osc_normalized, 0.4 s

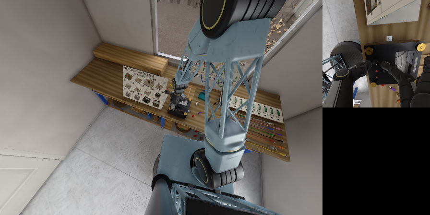R 482 193 873, 0 0 -100, 95 -31 0, 24, tips 0 -25 176, 30 124 157, 0 23 178, -30 125 157. Base. Camera 5 217 1661, 48 10 -87, 20 -98 0

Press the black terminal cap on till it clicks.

[0.000, 0.003, -0.113, -0.015, -0.045, 0.000, 0.67, 0.000, 0.000, 0.000, 0.000, 0.000, 0.000, 0.000, 0.007, 0.003, 0.000, 0.000, 0.000, 0.000, 0.000, 0.000]
